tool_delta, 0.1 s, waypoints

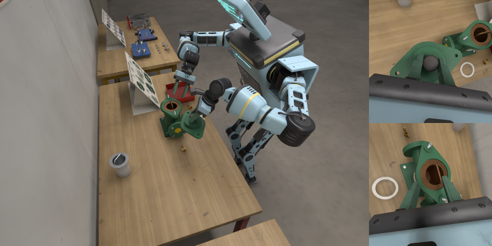R -66 703 972, -37 79 -49, -84 -51 -17, 50. L 7 654 721, -55 83 11, 20 0 98, 31. Base. Camera 1703, -3 69 72, 100 5 0

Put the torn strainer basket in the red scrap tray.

R493517509493509492500 L501501497500501500469 B500500500
